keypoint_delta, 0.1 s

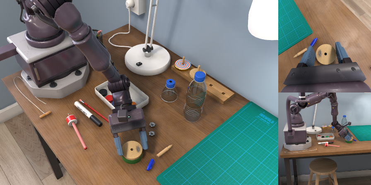R -21 648 435, 21 66 -73, -96 0 -27, 60. Camera 691, 0 70 71, 100 0 0

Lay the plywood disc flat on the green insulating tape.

R500500500490500497509499503
